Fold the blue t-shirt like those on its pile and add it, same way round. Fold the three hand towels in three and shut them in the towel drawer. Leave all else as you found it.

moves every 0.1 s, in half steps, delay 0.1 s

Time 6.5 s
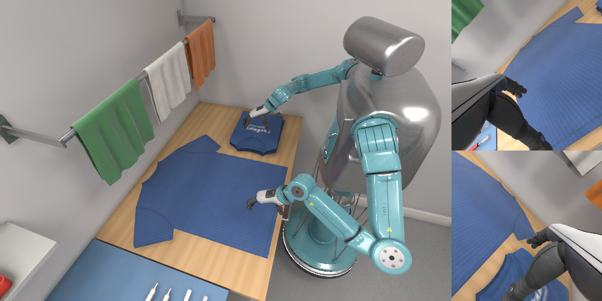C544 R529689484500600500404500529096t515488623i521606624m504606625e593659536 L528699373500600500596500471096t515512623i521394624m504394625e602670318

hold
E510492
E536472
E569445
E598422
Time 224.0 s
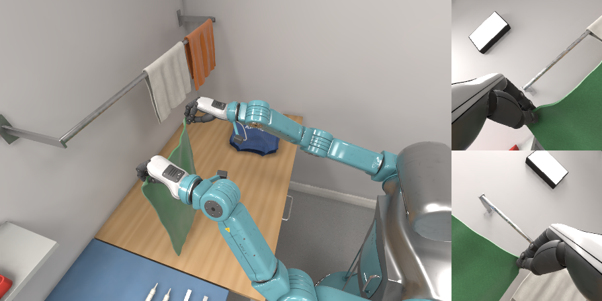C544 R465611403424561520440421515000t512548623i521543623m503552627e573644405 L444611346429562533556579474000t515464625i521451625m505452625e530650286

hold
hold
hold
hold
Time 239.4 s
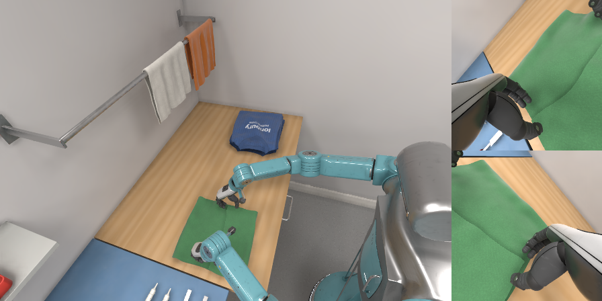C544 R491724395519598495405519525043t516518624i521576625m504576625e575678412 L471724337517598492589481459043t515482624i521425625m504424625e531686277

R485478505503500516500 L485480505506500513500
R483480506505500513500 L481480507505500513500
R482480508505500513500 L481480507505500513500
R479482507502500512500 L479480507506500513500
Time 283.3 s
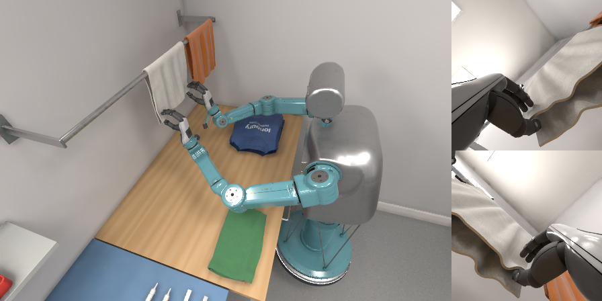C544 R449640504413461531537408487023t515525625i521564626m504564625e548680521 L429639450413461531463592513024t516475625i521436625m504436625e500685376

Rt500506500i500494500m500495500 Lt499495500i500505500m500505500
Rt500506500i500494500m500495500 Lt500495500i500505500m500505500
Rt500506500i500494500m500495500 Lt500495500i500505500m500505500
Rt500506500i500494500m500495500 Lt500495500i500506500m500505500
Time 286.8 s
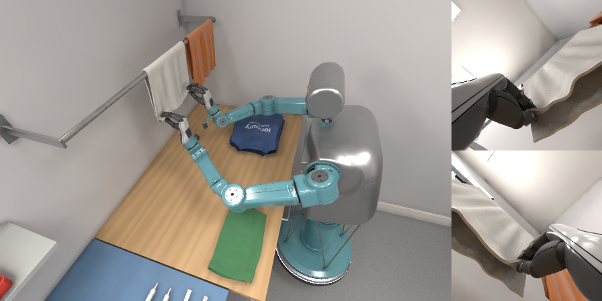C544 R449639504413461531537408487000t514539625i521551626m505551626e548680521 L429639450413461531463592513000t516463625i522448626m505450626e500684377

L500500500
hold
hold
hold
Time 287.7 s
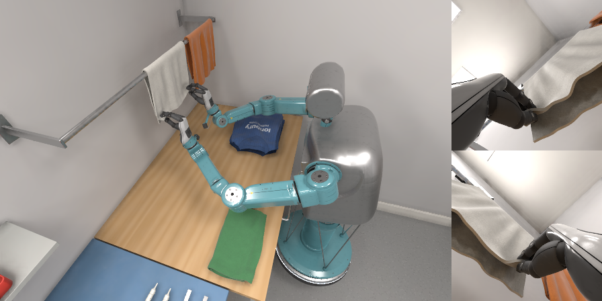C544 R449639504413461531536408487000t514539625i521551626m505551626e549679522 L429638450413461531463592513000t516463625i522448626m505450626e500685375

R535486492497498491500e526498538 L534488488496502489500
R537484491496500489500 L536486488495502487500e499502456
R539484491495500487500 L536486488495502487500
R538482489495498487500 L538482489495500487500
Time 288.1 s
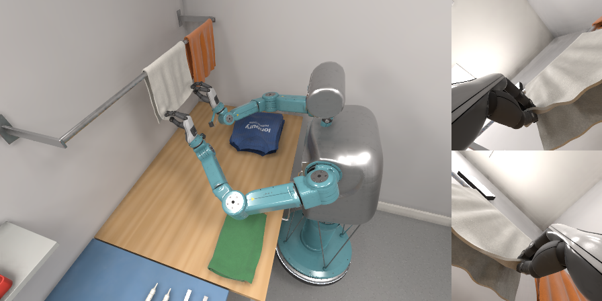C544 R456637502410469532529405490000t514539625i521551626m505551626e554679530 L436636447410470533472595511000t515463625i522448626m505450626e500686366

R539478491495498487500 L538478489495500485500
R537476491495498485500 L536476488495502485500
R533474493494500483500 L532476489492502484500
R530472494493500481500e514476521 L529472492491502480500
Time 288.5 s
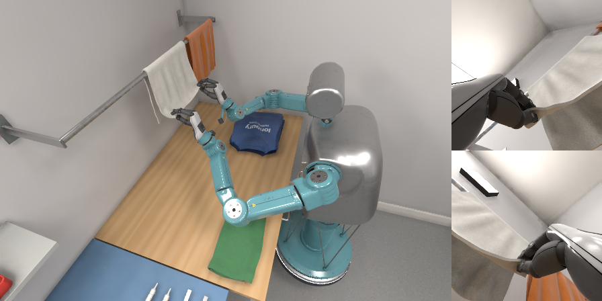C544 R464633500407479531520402494000t514539625i521551626m505551626e558678535 L443632445408480534481598507000t515463625i522448626m505451626e500686362

R528468495492498477500 L527466493492502477500
R526464495493498475500 L527464493491502475500
R522462497493498475500 L525464491491502474500e492452488
R520460495491498474500 L521462495489502474500
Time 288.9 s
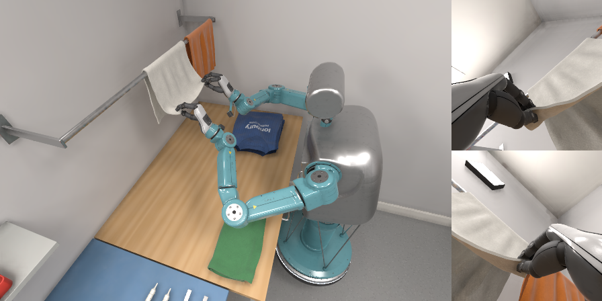C544 R470627499405497531503400499000t514539625i521551626m505551626e561672539 L449626443407497536498600501000t515463625i522448626m505451625e499681358

R518458498491498474500 L520460495489502474500
R516460499491498474500 L518460496489502474500
R515460499491498474500 L516460497491502474500
R513458500493498473500e501440496 L513460495491502474500
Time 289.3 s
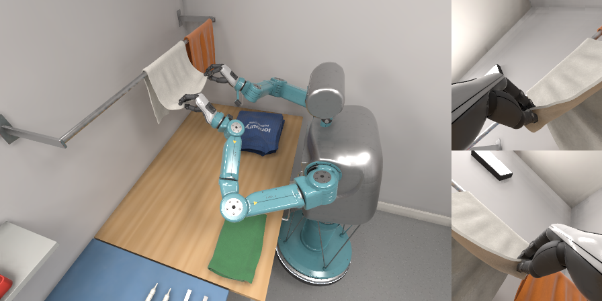C544 R474618498406520529481402506000t515539625i521551626m505551626e561660540 L454618442409520537519598492000t515463625i522449626m505451625e497666358

R511460500493498473500e502440495 L509460497489502474500
R511460500493498473500e501444491 L509462497489502474500
R509462501493498475500e500450489 L510462499490502476500
R509464501493498475500e500454487 L508464499490502476500
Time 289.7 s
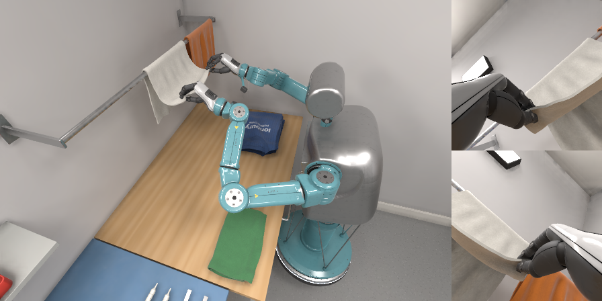C544 R476611498411537526464407510000t515539625i521551626m505551626e561651539 L456611441415538536535593485000t515464625i522449626m505451625e497657360

R506466500492498477500e499454484 L506466500490502478500
R507466502493498479500 L506466498493502479500
R505468502495498480500 L504468499493502481500
R505470502495500480500 L504470501492502482500m500513492
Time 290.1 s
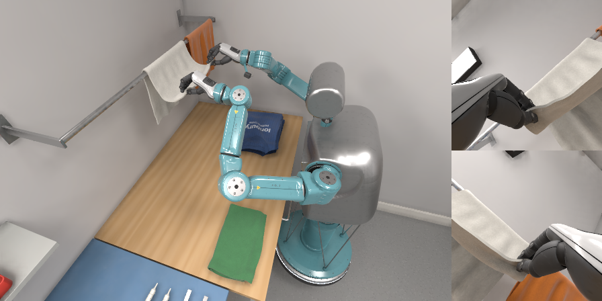C544 R479603498420555522447417514000t515540625i521551626m505551626e561639535 L458603441424555533551583478000t515464625i522449626m505451625e499644365

R503472501494500483500 L503472501492502484500
R503474501495498485500 L500476500493502486500
R501478502497498486500 L500480500495500487500
R501482502498500488500 L500480500496500489500
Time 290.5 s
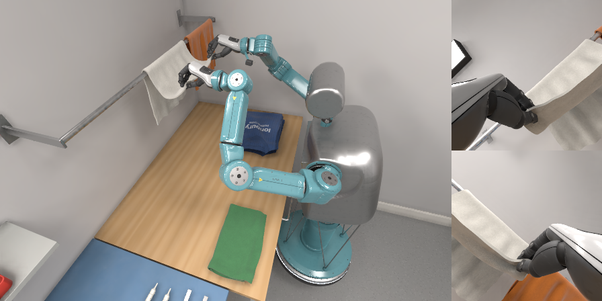C544 R480598498427566519436425517000t515540625i521551626m505551626e561632531 L459598441432566531560575472000t515463625i522449626m504452625e501637369

R501490502497500492500 L501488502e508478506
R500494500 L500496500499500498500
hold
hold
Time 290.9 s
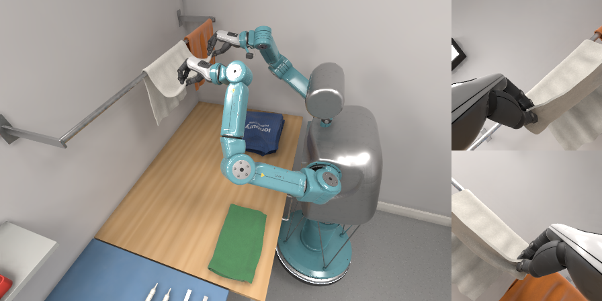C544 R480596498430570518433428517000t515540625i521551626m505551626e560631529 L459596441434569530563572471000t515463625i522449626m504452625e502634370

hold
hold
hold
hold
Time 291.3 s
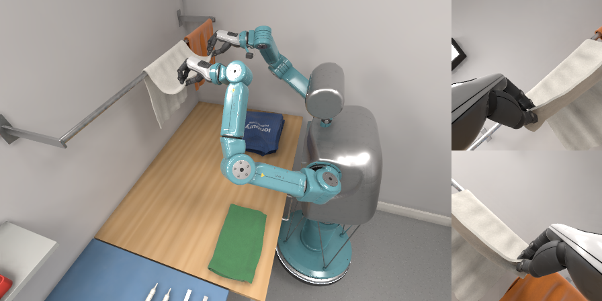C544 R480596498430569518433428517000t515540625i521551626m505551626e560631529 L459596441434569530563572472000t515463625i522449626m504452625e502634370

hold
hold
hold
hold
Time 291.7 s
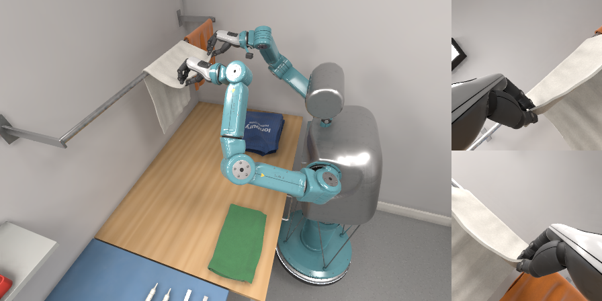C544 R480596498430569518433428517000t515540625i521551626m505551626e560631529 L459596441434569530563572472000t515463625i522449626m504452625e502634369

hold
hold
hold
hold
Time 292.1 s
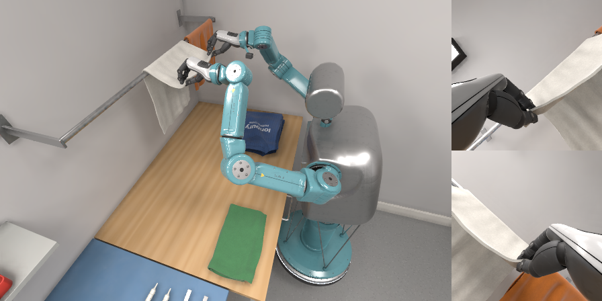C544 R480596498430569518433428517000t515540625i521551626m505551626e560631529 L459596441434569530563572472000t515463625i522449626m504452625e502634369

hold
hold
hold
hold
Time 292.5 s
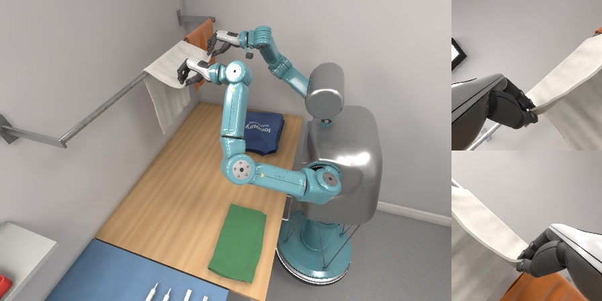C544 R480596498430569518433428517000t515540625i521551626m505551626e560631529 L459596441434569530563572472000t515463625i522449626m504452625e502634369

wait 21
B498501500
B491503500
B480505500
B467508501
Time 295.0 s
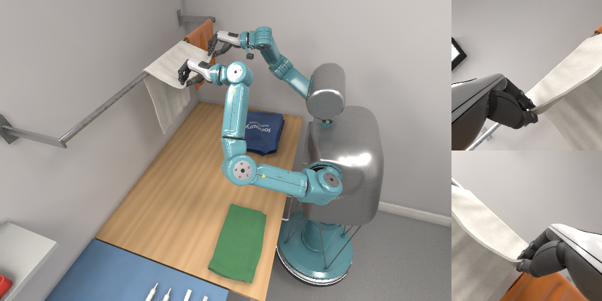C544 R482597496430570518433428518000t515540625i521551626m505551626e564631527 L462597439434569530563572471000t515463625i522449626m504452625e505634367

B456511501
R505498496 B449513501
B444514501
B441515501
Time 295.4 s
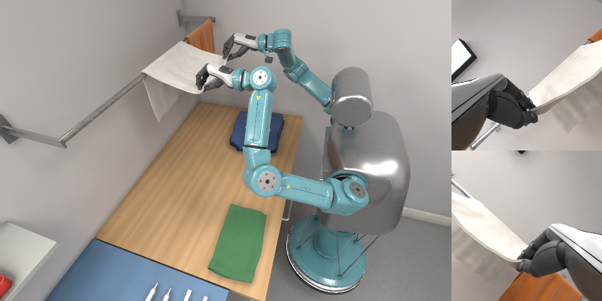C544 R502596483430569518433428517000t515540625i521551626m505551626e583631514 L481596425434569530563572472000t515463625i522449626m504452625e525634354

B442515500
B445514500
B452512501
B460510501
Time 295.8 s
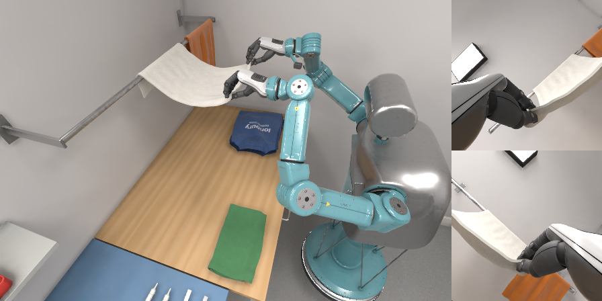C544 R523596468430569518433428517000t515540625i521551626m505551626e604631500 L503596411434569530563572472000t515463625i522449626m504452625e546634340

B471507501
B483504500
hold
hold
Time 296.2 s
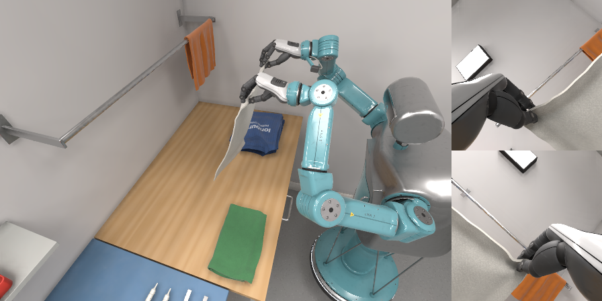C544 R531596463430569518433428517000t515540625i521551626m505551626e611631495 L511596406434569530563572472000t515463625i522449626m504452625e553634335

hold
hold
hold
hold
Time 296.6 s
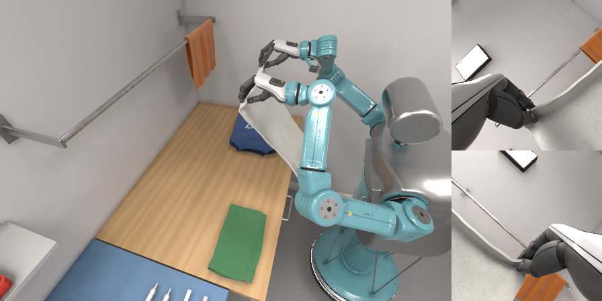C544 R530596464430569518433428517000t515540625i521551626m505551626e611631495 L510596406434569530563572472000t515463625i522449626m504452625e553634335

hold
hold
E500506
E500526
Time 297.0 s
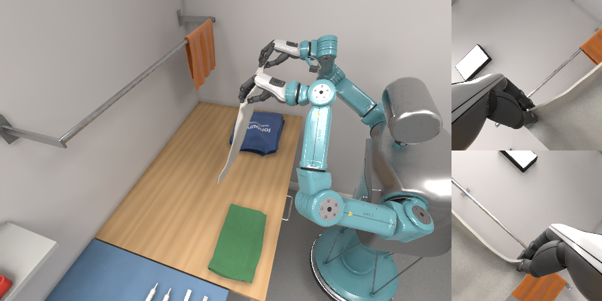C544 R530596464430569518433428517000t515540625i521551626m505551626e611631495 L510596406434569530563572472000t515463625i522449626m504452625e553634335

E500553
E500572
E500570
E500548
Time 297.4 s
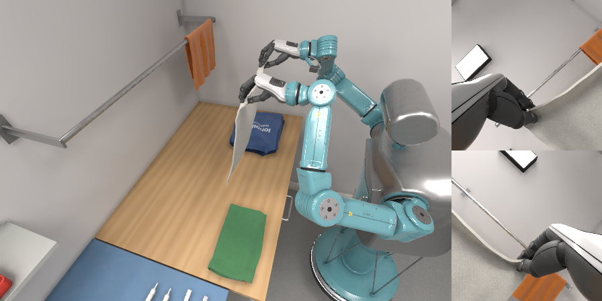C544 R530596464430569518433428517000t515540625i521551626m505551626e611631495 L510596406434569530563572472000t515463625i522449626m504452625e553634335

hold
hold
hold
hold
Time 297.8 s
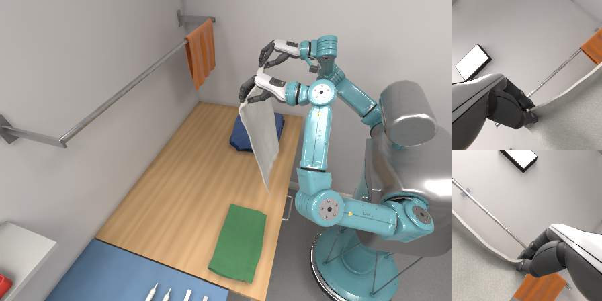C544 R530596464430569518433428517000t515540625i521551626m505551626e611631495 L510596406434569530563572472000t515463625i522449626m504452625e553634335

hold
hold
hold
hold
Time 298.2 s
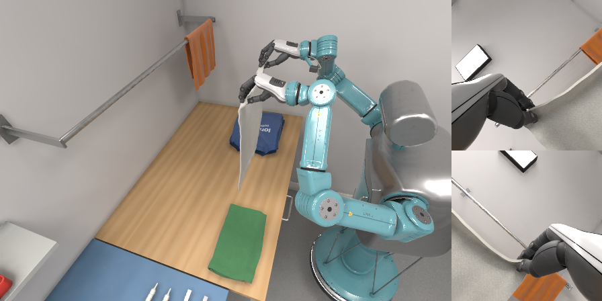C544 R530596464430569518433428517000t515540625i521551626m505551626e611631495 L510596406434569530563572472000t515463625i522449626m504452625e553634335

hold
hold
hold
hold
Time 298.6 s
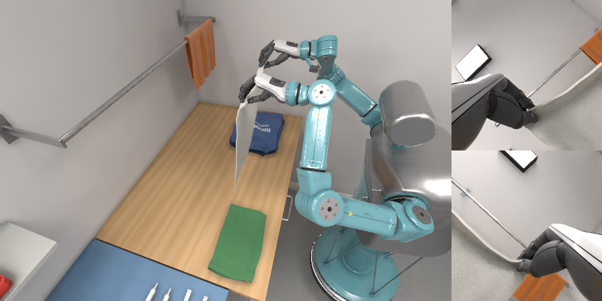C544 R530596464430569518433428517000t515540625i521551626m505551626e611631495 L510596406434569530563572472000t515463625i522449626m504452625e553634335

hold
hold
hold
R489502506 L489502506
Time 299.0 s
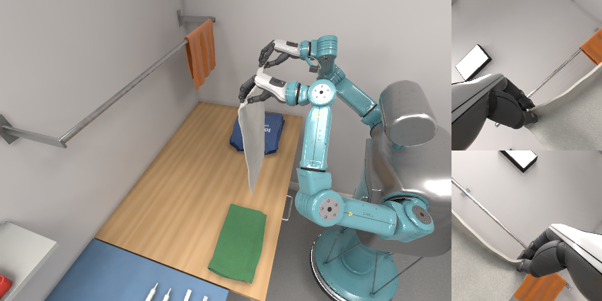C544 R530596464430569518433428517000t515540625i521551626m505551626e611631495 L510596406434569530563572472000t515463625i522449626m504452625e553634335

R479504513501500502500 L479504512501500502500
R470506517 L470506517
R467506520501500504500 L467506520501500504500
R463506521 L463506521
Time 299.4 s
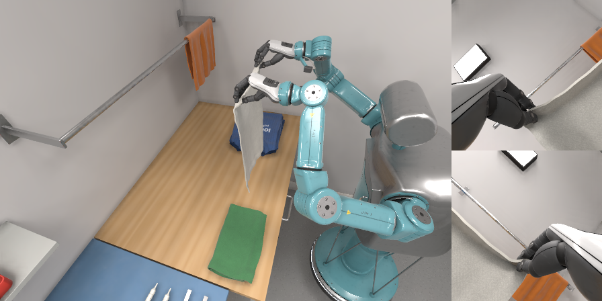C544 R525597467430569518433427517000t515540625i521551626m505551626e610632495 L505597409433568530562573472000t515463625i522449626m504451625e553635337

R459510522501500504500 L459510522501500504500
R455512522502500506500 L455512522501500504500
R453512522502500506500 L451514523501502504500
R451514523501500504500 L451512523502502506500
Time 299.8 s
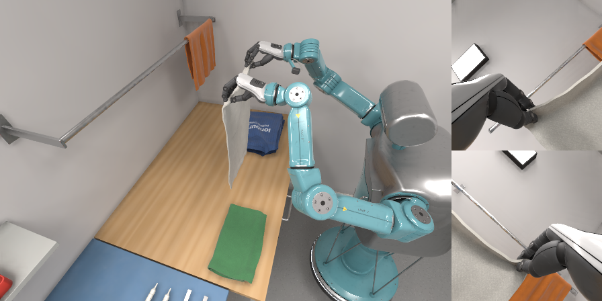C544 R515599472427566519436425516000t515540625i521551626m505551626e607636494 L494599414432566531560575473000t515463625i522449626m504451625e552637342

R448514522502500506500 L451514523502500506500
R448516520 L448516520504500505500
R448518520502500506500e490508491 L448518520504500505500
R451518519502500506500 L449520517e501506516
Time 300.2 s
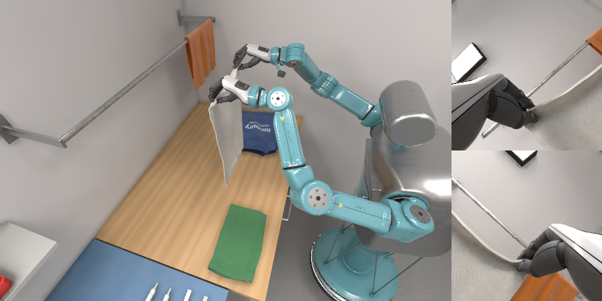C544 R503603477425564519438423515000t515540625i521551626m505551626e604638491 L483603419430563532558577474000t515463625i522449626m504451625e552640347

R453518518500500506500 L451520519501500504500
R455518515500500506500 L456516515502500506500
R456522515 L456522515502500506500
R460520514501500504500 L458520514
